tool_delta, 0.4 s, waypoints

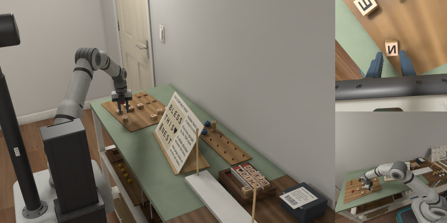R -298 905 1777, 1 100 0, 100 -1 7, 31. Base. Camera 978, -2 46 89, 100 5 0

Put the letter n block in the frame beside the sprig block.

R499502541501500501505 B500500500
